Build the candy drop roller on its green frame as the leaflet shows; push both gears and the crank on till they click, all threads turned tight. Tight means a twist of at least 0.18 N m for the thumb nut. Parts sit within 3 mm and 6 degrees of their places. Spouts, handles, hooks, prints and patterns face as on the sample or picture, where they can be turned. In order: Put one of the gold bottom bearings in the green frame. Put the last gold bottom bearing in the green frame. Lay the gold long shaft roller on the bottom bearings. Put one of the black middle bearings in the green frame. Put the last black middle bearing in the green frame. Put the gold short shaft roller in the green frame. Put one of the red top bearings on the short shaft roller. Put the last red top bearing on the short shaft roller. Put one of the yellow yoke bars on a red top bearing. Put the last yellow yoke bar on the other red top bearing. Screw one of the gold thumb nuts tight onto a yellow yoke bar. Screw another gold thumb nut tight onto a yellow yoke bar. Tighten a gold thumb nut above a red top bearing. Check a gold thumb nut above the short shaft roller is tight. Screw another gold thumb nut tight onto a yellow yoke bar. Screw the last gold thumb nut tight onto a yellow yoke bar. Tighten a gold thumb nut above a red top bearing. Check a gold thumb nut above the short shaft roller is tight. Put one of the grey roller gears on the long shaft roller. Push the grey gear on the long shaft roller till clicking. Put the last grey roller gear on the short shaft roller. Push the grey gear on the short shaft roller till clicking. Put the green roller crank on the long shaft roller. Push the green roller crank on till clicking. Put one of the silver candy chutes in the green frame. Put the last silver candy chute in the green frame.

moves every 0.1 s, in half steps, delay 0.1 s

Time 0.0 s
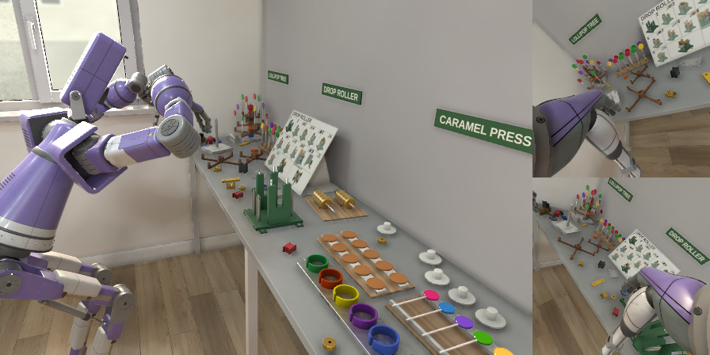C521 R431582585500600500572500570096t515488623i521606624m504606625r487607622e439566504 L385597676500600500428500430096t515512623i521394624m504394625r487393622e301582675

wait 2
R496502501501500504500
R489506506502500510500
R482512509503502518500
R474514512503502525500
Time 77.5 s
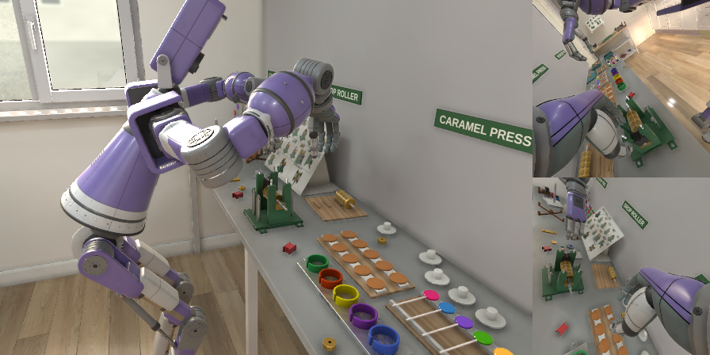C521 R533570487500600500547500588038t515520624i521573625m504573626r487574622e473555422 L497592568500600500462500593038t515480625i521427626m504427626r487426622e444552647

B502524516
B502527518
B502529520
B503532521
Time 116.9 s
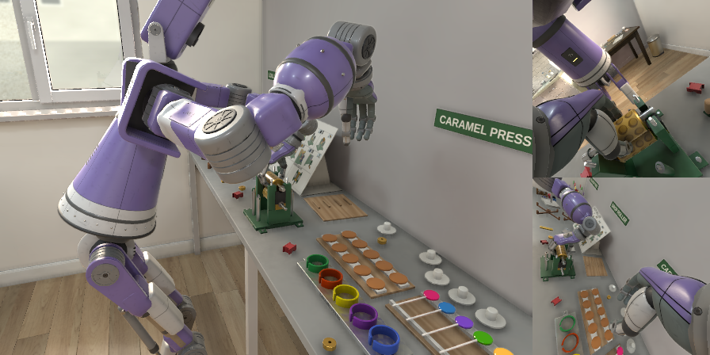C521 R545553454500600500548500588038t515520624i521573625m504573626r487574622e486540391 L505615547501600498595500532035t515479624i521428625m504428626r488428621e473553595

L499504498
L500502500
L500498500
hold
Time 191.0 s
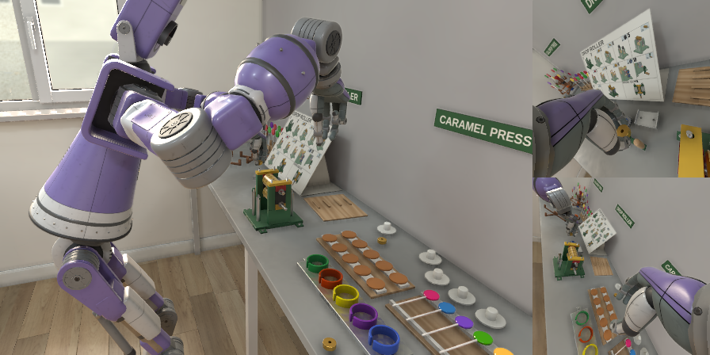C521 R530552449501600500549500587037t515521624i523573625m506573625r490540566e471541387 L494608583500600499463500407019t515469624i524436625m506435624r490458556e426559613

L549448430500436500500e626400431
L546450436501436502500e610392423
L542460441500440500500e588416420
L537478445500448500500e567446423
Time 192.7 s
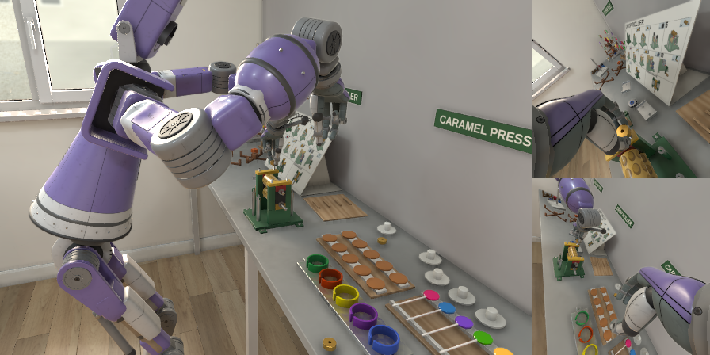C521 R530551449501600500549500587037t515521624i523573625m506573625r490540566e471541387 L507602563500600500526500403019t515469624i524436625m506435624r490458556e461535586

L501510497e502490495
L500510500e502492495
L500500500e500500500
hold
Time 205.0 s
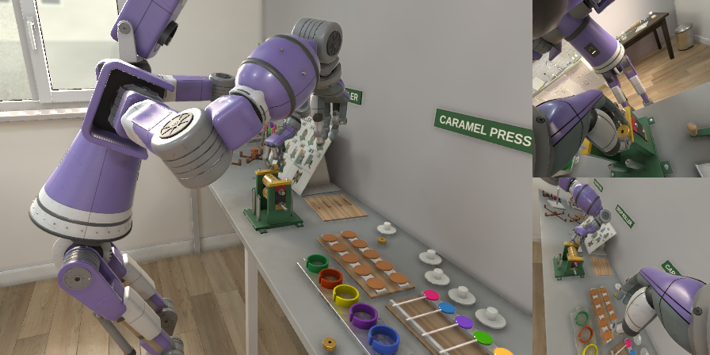C521 R530551449501600500549500587037t515521624i523573625m506573625r490540566e471541387 L507606563500600498582501558019t516470624i524437625m506437625r490458556e460544588

Lt499485496m500505498
L499498498502498499500t500493498i499503499m500503499
L499498498502496499500t501500500i500499500m500500499r500501500
L500498500502494499500t501501500m500499500
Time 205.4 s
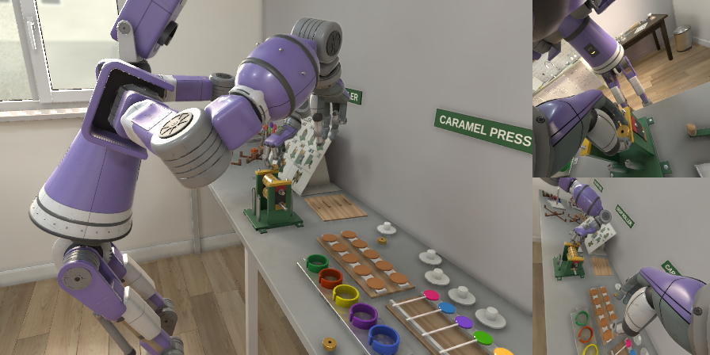C521 R530551449501600500549500587037t515521624i523573625m506573625r490540566e471541387 L507606563500600499582501558019t515471624i524437625m506436625r490457556e460544588

L500498500502492499500t500501500i500498500m500498500
L500496500500472500500t500502500i500498500m500498500
L499492503500446500500t500503500i500496500m500496500e470490539
L499488503500416500500t500505500i500495500m500495500r500501504e447486563
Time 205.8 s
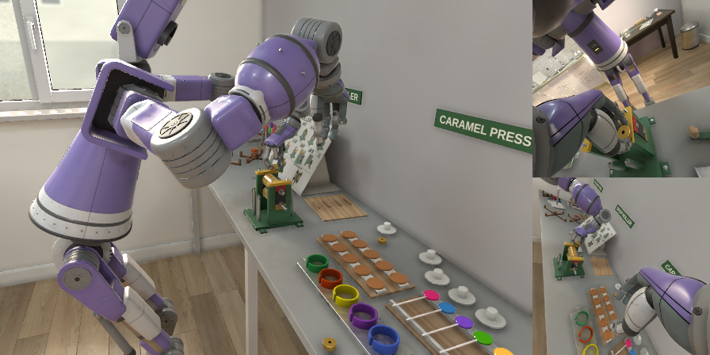C521 R530551449501600500549500587037t515521624i523573625m506573625r490540566e471541387 L507605563500600500576500565024t516474624i524434625m506434625r490458556e459544590

L499484503500392500500t500503500r500501505e423482580
L498488501500378500500r500501505e408486584
L499494503499378498500i500499500r500501506e402480575
L498496501499380498500r500501505
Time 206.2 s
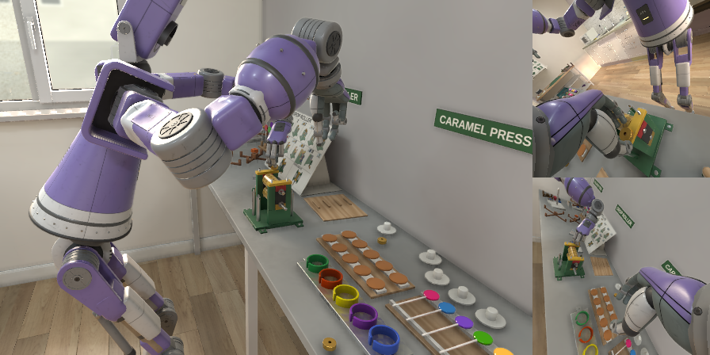C521 R530551449501600500549500587037t515521624i523573625m506573625r490540566e471541387 L506603563500600501518499598033t516477624i524430625m506429625r490459560e446541604

L498500501497388499500
L499498498497400499500e444452527
L499500498499418498500r500500501
L499500498500432500500e490434495
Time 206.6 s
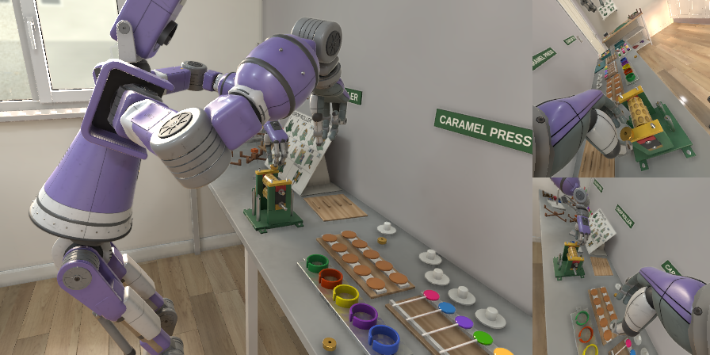C521 R530551449501600500549500587037t515521624i523573625m506573625r490540566e471541387 L506603563500600500443500582033t516477624i524429625m506429625r490460565e430534613

L500498500500438500500e493450494
L499500498498440501500e495480498
L497502499498438501500e492522507
L500500500500434500500e493546511
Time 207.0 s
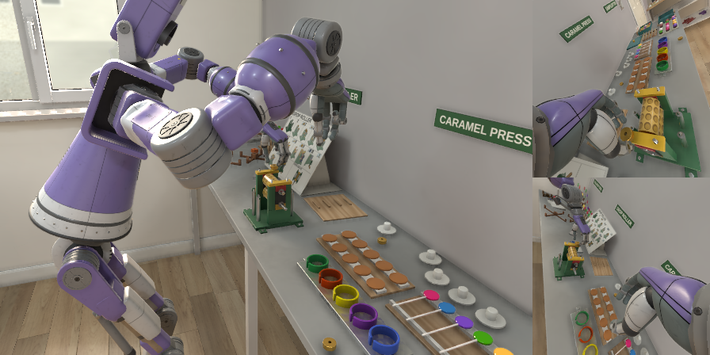C521 R530551449500600500549500587037t515521624i523573625m506573625r490540566e471541387 L506603563499600500412499548033t516477624i524429625m506429625r490460566e428525613

L501502502500416500500e507564506
L504496500501396497500
L504498500501386497500
L504498499502378499500
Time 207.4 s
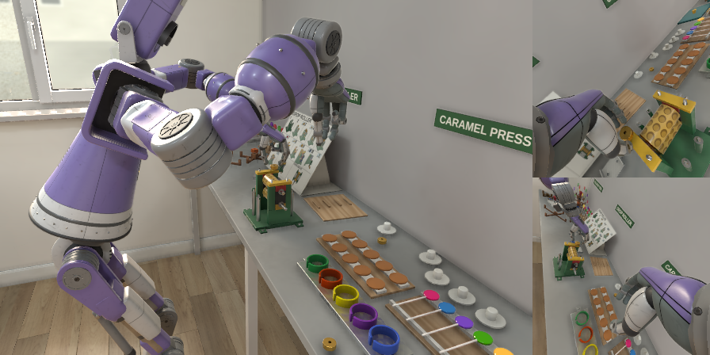C521 R530551449501600500549500587037t515521624i523573625m506573625r490540566e471541387 L506603563499600499400499493033t516477624i524429625m506429625r490460566e430535614

L502500499500374500500e595506439
L502500499500376500500e595498428
L502506499503376501500
L499514498501376504500e581498419
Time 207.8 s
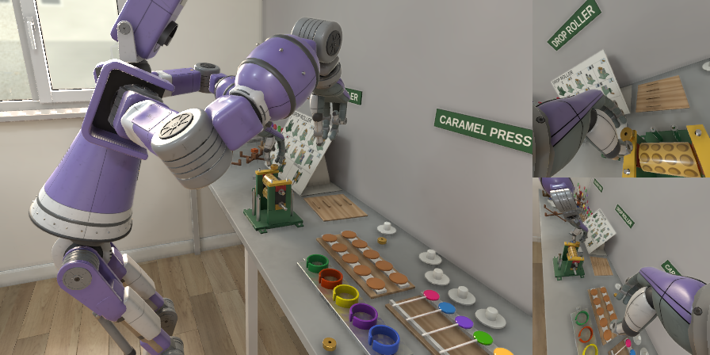C521 R530551449501600500549500587037t515521624i523573625m506573625r490540566e471541387 L506602563501600498440499420033t516477624i524429625m506429625r490460566e447537603

L499518498501386504500e568470419
L502512499503402501500e551462430
L500508500503438501500t499500500e529484457
L500502500500474500500
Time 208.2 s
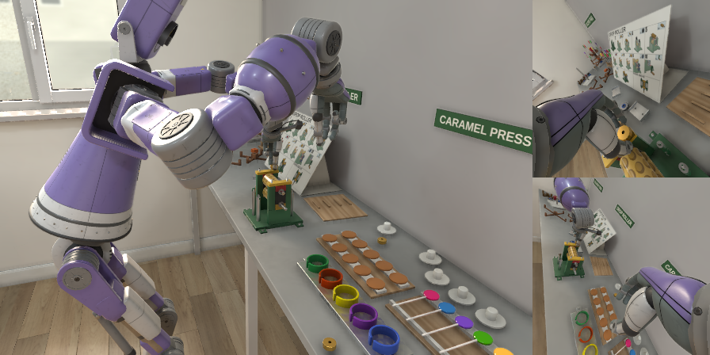C521 R530551449501600500549500587037t515521624i523573625m506573625r490540566e471541387 L507605563500600500514500401033t516477624i524429625m506429625r490460566e460534588

hold
hold
L500500500500504500500t500498500i500502500m500501500
L500502500500506500500t500495500i500505500m500504500
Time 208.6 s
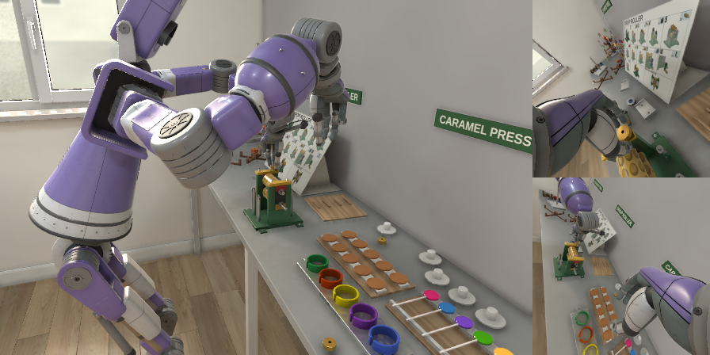C521 R530551449501600500549500587037t515521624i523573625m506573625r490540566e471541387 L506606563500600500526500403033t515478624i524429625m506429625r490460566e461533586

L501502502500508500500
L500500500500512500500t500496500i500505500m500504500
L500500500500536500500t500496500i500505500m500504500
L500500500500564500500t500496500m500504500
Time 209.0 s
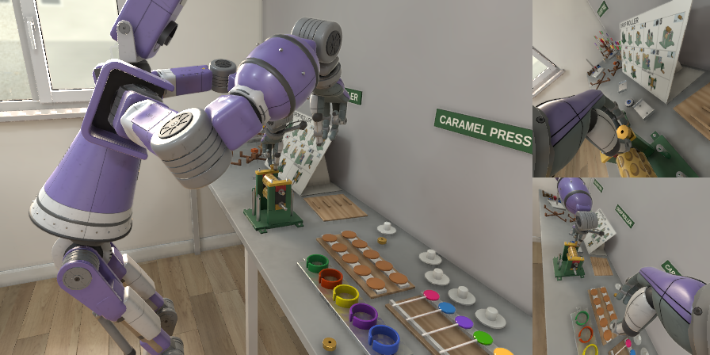C521 R530551449501600500549500587037t515521624i523573625m506573625r490540566e471541387 L507606563500600500520500402024t515473624i524434625m506433625r490460566e461533586

L498500501500594500500t500499500i500501500m500499500e464470541
L498500501500610500500t500493498i499503499m500502499r500500499
L498500501500622500500t501486496i499506498m500505498r500500497e433470566
L498500501500626500500t501482494i498509497m500508497
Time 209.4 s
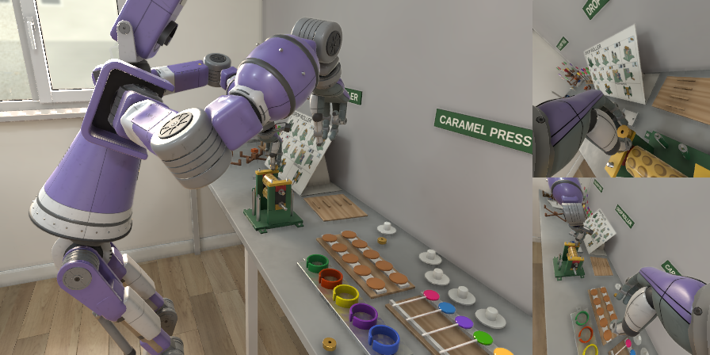C521 R530551449501600500549500587037t515521624i523573625m506573625r490540566e471541387 L507606563500600500463500407021t516472625i524436626m506435625r490460566e454528594

L499500503500626500500r500500497e413486569
L499500503500622500500t500483494i499510497m500508497r500500497
L499500503498616501500t500483495i499510497r500500497e425486545
L499500503498612501500t499483495r500500497
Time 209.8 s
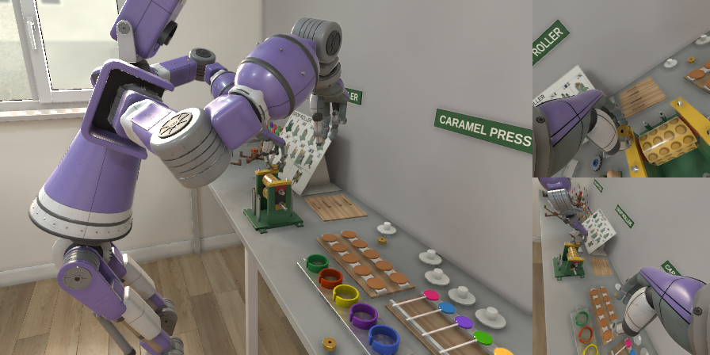C521 R530551449501600500549500587037t515521624i523573625m506573625r490540566e471541387 L506606563499600501405500469019t516470624i524436625m506436624r490460562e438525607

L499500503498592501500r500499497e470480511
L500500500497574499500
L501500502497560499500e500486496
L503500501500554500500r500499498e495520508
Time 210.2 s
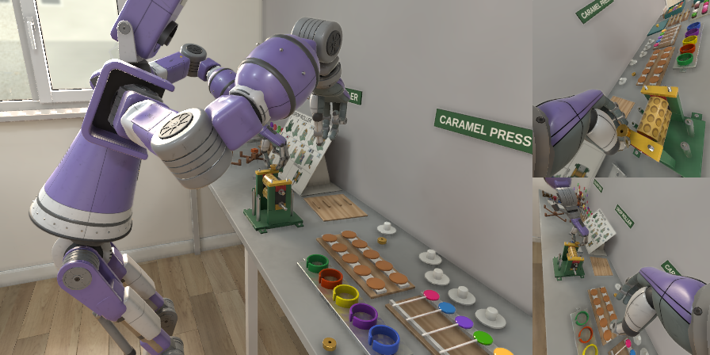C521 R530551449501600500549500587037t515521624i523573625m506573625r490540566e471541387 L506606563500600501406499535018t515469624i524436625m506435625r490459558e431521611

L503500503500554500500e490560519
L501500504500562500500
L501500504500574500500t502483494r500499499e507574506
L501500502500594500500
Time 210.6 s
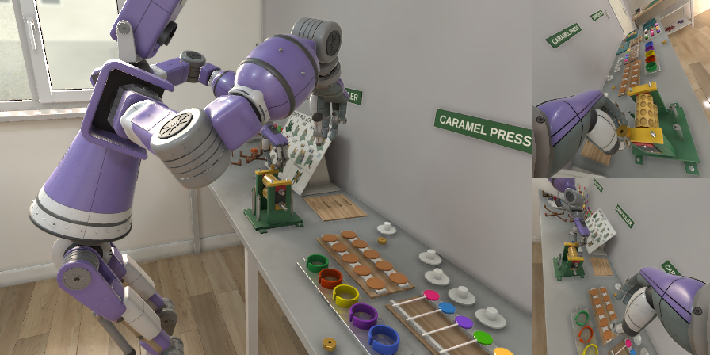C521 R530551449501600500549500587037t515521624i523573625m506573625r490540566e471541387 L506606563500600500427500568019t515470624i524437625m506436625r490458556e430529613

L501500502500608500500
L503500501500618500500
L502500499500622500500
L502500499501628502500e598516420
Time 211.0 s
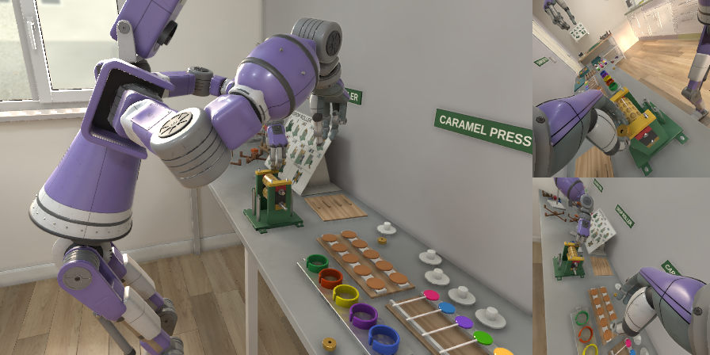C521 R530551449501600500549500587037t515521624i523573625m506573625r490540566e471541387 L506606563500600500489500599018t515470624i524437625m506436625r490457556e439542609

L502500499501624502500
L502498499503608501500e576492418
L500498500503588501500
L500498500503550501500
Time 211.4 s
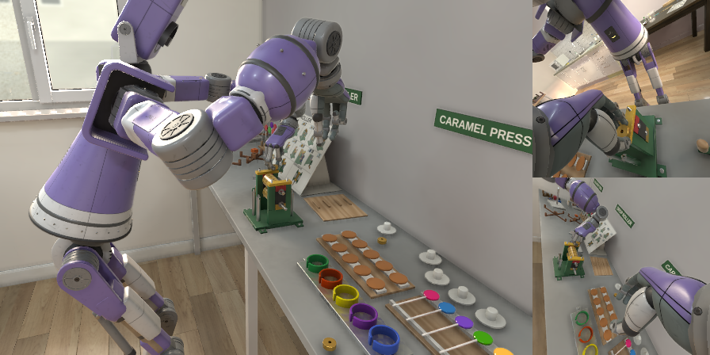C521 R530551449501600500549500587037t515521624i523573625m506573625r490540566e471541387 L507606563500600499568501574019t515470624i524437625m506436625r490457556e457544593

hold
hold
L500500500502498499500t501484496i498508498m500507498
L500500500502496499500t500493498i499504499m500503499
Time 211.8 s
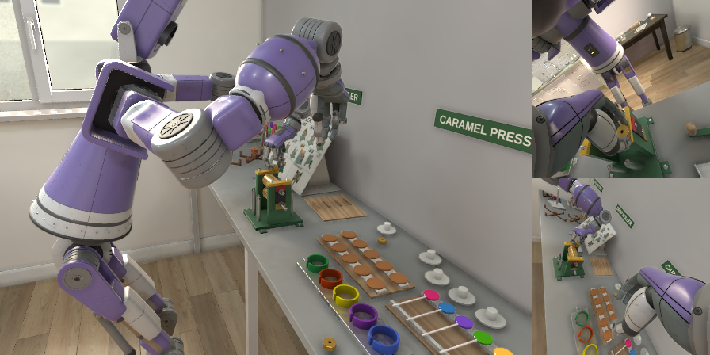C521 R530551449501600500549500587037t515521624i523573625m506573625r490540566e471541387 L507606563500600499582501557019t515470624i524437625m506436625r490457556e460543588

L500498500502494499500t500501500i501500500m500500499
L500498500500488500500i500499500m500499500
L500494500500464500500t500501500i500498500m500498500
L501490502500436500500t500502500i500498500m500498500e462490546
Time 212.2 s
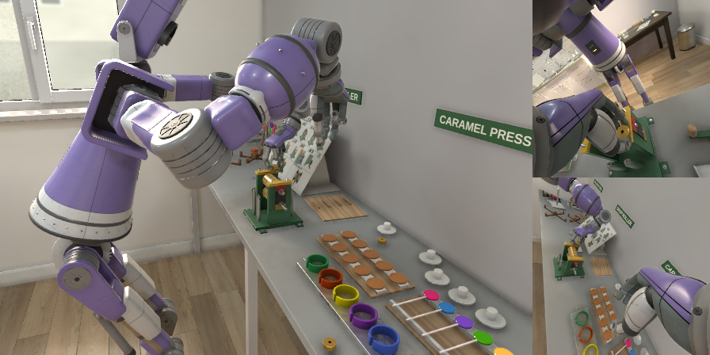C521 R530551449501600500549500587037t515521624i523573625m506573625r490540566e471541387 L507606563500600500579500561022t515472624i525436626m506435625r490457556e460543589

L499486503500408500500t500504500i500496500m500496500e440484567
L499484503500386500500t500505500i500495500m500496500r500502504e418482582
L498490501499376498500t500503500m500496500r500503506e405482583
L498496501499378498500i499497500r500503507e405478572
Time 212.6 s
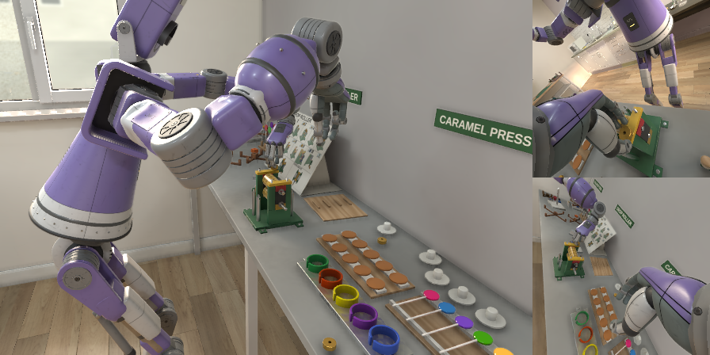C521 R530551449501600500549500587037t515521624i523573625m506573625r490540566e471541387 L507603563500600501531499595030t515476624i524431626m506431625r490458557e449541601

L497498499497382499500m500499501r500501506
L497500499497394499500e434462535
L501498497499410498500r500499502
L499498498499424498500r500499501e479434501
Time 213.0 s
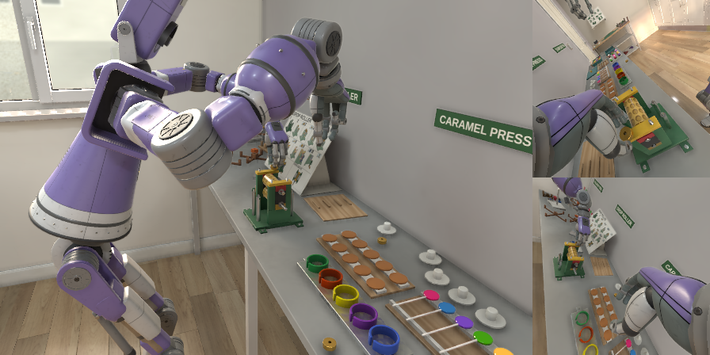C521 R530551449501600500549500587037t515521624i523573625m506573625r490540566e471541387 L506603564500600501453499588034t515477624i524429626m506429625r490460565e432535613

L497502499498436501500
L500498500500440500500e495450493
L499500498500442500500e494486500
L499502498498442501500e494518507
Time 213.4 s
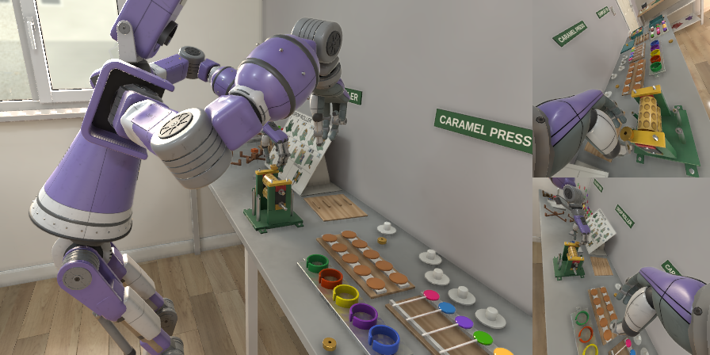C521 R530551449501600500549500587037t515521624i523573625m506573625r490540566e471541387 L506603563500600501417499556034t515477624i523429626m506429626r490460566e429523612

L500498500500434500500e493540511
L501500502500414500500e504564509
L503498503501398497500
L504500500501384497500
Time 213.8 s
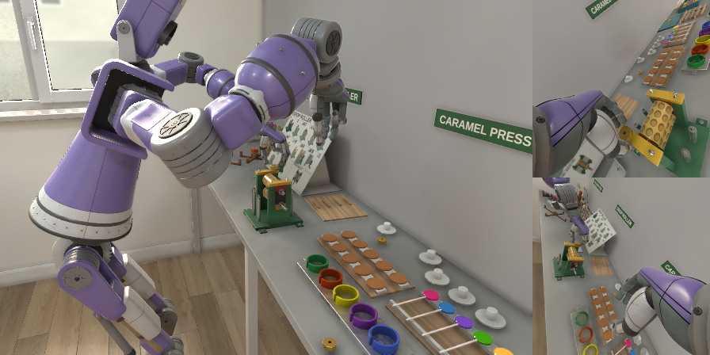C521 R530551449501600500549500587037t515521624i523573625m506573625r490540566e471541387 L506603563499600500401499512034t515477624i523429626m506429626r490460566e429530614

L504498499501378497500
L503500497500374500500e596508436
L502502499500374500500e596500426
L502506499503376501500
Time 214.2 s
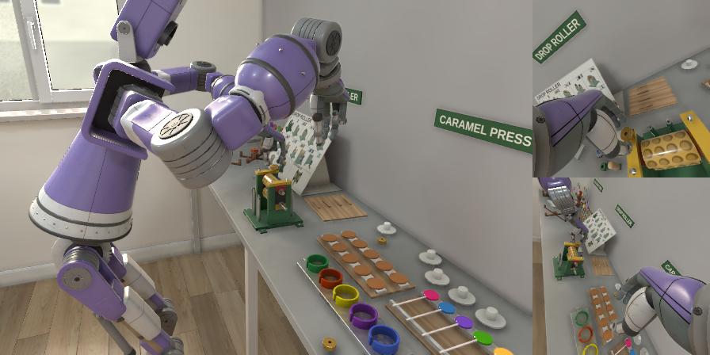C521 R530551449501600500549500587037t515521624i523573625m506573625r490540566e471541387 L506603563500600499425499434034t515477624i523429626m506429626r490460566e443536606

L499514498501378504500e577504420
L499516498501386504500e566480420
L500512500503402501500e549470432
L500508500502442499500e526488462
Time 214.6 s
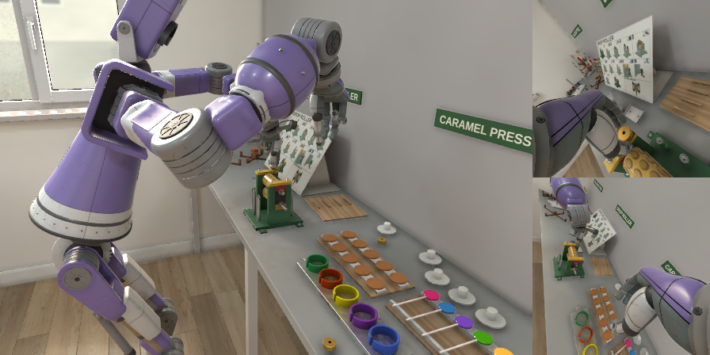C521 R530551449501600500549500587037t515521624i523573625m506573625r490540566e471541387 L507605563500600499500499400034t515477624i523429626m506429626r490460566e458535590

L500502500500478500500e510498486
hold
hold
L500502500500500500500
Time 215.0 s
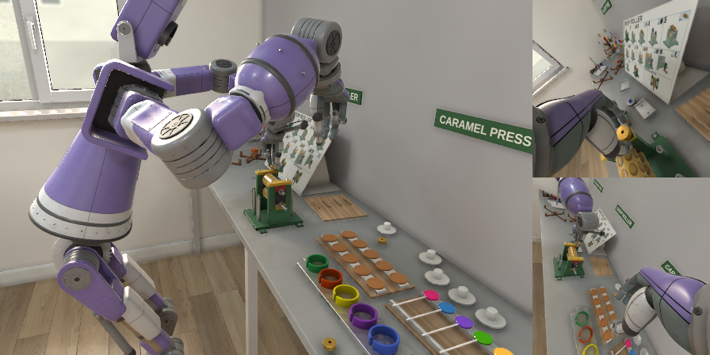C521 R530551449501600500549500587037t515521624i523573625m506573625r490540566e471541387 L507606563500600500526500403034t515477624i523429626m506429626r490460566e462533585

L500500500
Lt500495501i500506500m500506500
L500500500500504500500t500491501
L500500500500506500500t500495500i500506500m500506500
L500500500500508500500t500497500m500502500
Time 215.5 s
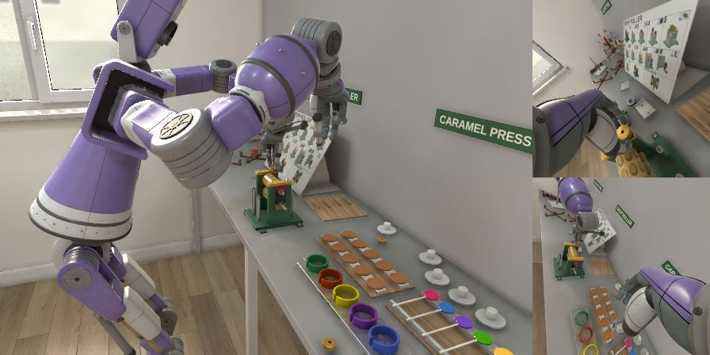C521 R530551449501600500549500587037t515521624i523573625m506573625r490540566e471541387 L507606563500600500525500403025t515473625i524433626m506433626r490460566e462533586

L500500500500522500500t500494498i500503499m500503499
L500500500500548500500t501487496i499505498m500505497r500500497
L500500500500578500500t502481494i499508497m500508496e472476534
L498500501500604500500r500500497
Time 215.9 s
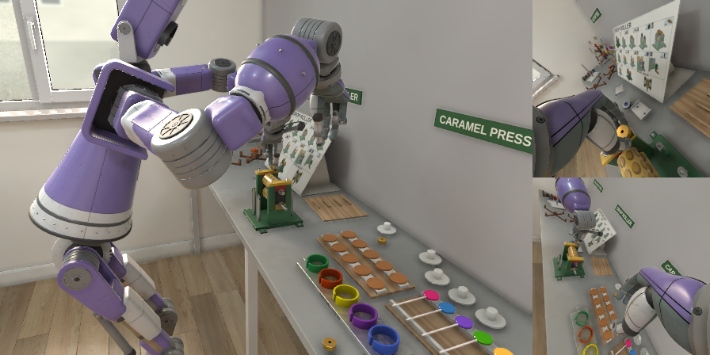C521 R530551449501600500549500587037t515521624i523573625m506573625r490540566e471541387 L507606563500600500508500400020t515471624i524436625m506436625r490459565e460532588

L499498503500620500500t501482494i499508498m500508497r500500497e438468564
L499500503500622500500
L501500502500626500500r500500497e416482572
L501500502500626500500e410484568
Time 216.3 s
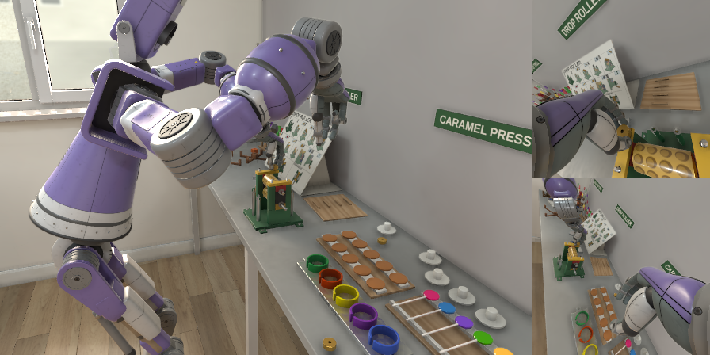C521 R530551449501600500549500587037t515521624i523573625m506573625r490540566e471541387 L506606563500600500435500424019t516470624i524436625m506436625r490459561e449527599

L501500502498622501500r500499497
L498500501498614501500e436484535
L498500501498602501500
L500500500497584499500t500483495i499509497r500499498e481480505
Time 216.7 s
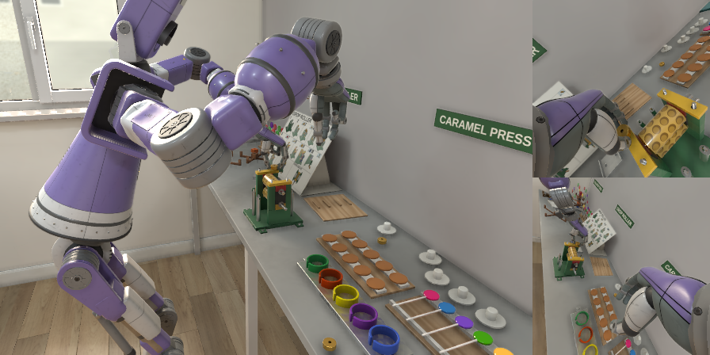C521 R530551449501600500549500587037t515521624i523573625m506573625r490540566e471541387 L506606563499600501400499499018t516469624i524436625m506436625r490459558e434524610

L500500500497566499500
L501500502500556500500e498498501
L503500501500552500500e492538514
L503500501500556500500
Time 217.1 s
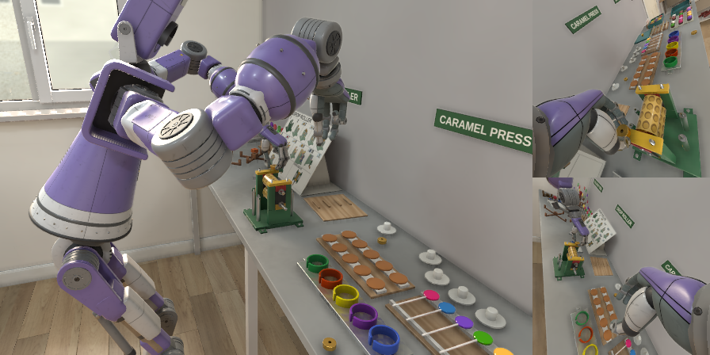C521 R530551449501600500549500587037t515521624i523573625m506573625r490540566e471541387 L506606563500600500412500548018t515469624i524436625m506435625r490458556e431520610

L501500502500562500500
L500500500500580500500e512580504
L500500500500600500500
L500502500500614500500
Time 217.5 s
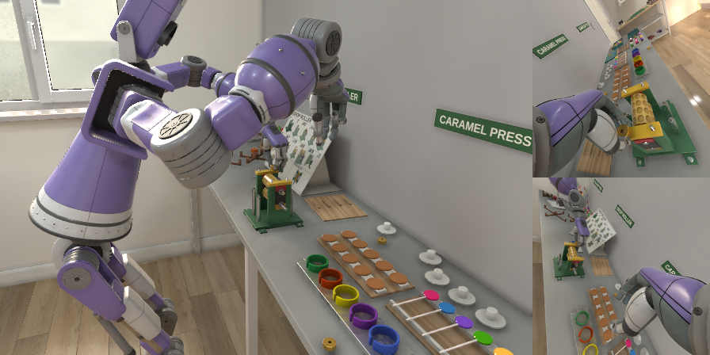C521 R530551449501600500549500587037t515521624i523573625m506573625r490540566e471541387 L506606563500600501442499581018t515470624i524436625m506436625r490458556e431534613

L502502499500622500500
L500500500500624500500e594520431
L499500498500628500500
L499500498502620499500e587498414
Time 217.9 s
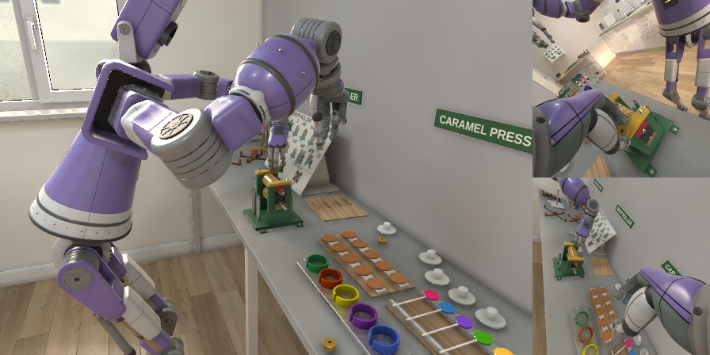C521 R530551449501600500549500587037t515521624i523573625m506573625r490540566e471541387 L507606563500600500519500598018t515470624i524436625m506436625r490458556e446544604

L499500498503604501500
L499500498503574501500e545490443
L500500500503536501500
L500500500
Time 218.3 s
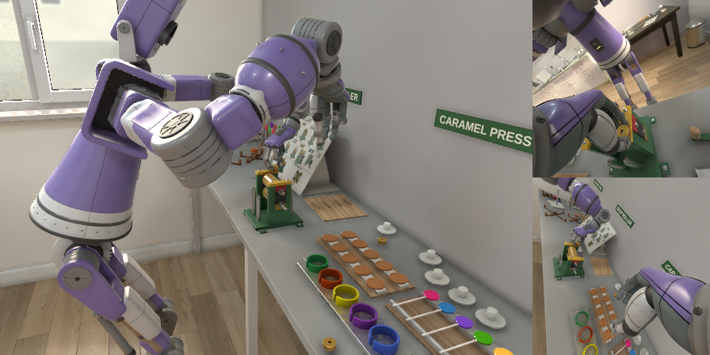C521 R530551449501600500549500587037t515521624i523573625m506573625r490540566e471541387 L507606563500600499579501561019t516471624i524437625m506437625r490458556e459544589

hold
Li498507498r500499500
L500500500502498499500t500491498i499503499m500503499
L500500500502496499500t500501500i501500500m500499500r500501500
